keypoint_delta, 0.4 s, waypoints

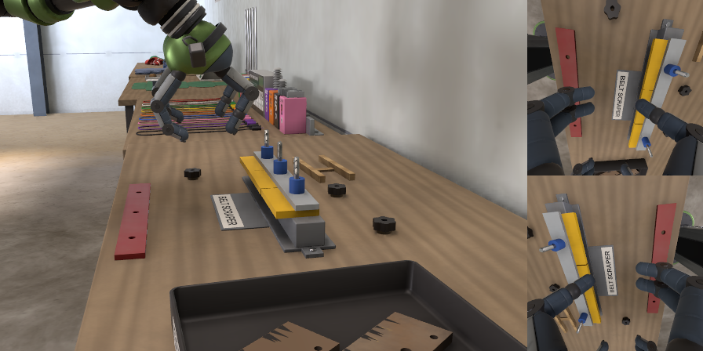R -80 142 772, 7 100 1, -98 7 -18, 52, tips 0 -35 132, 12 34 133, -12 34 133. L -107 140 924, 7 100 1, 98 -7 18, 51, tips 0 35 132, 12 -34 133, -12 -34 133. Base. Camera 280, 0 25 97, 100 1 0

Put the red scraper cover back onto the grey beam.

R408530481489505499479495497t500500500i500500500m500500500 L402540481501501499491499497t500501500i500500500m500500500 B500500500
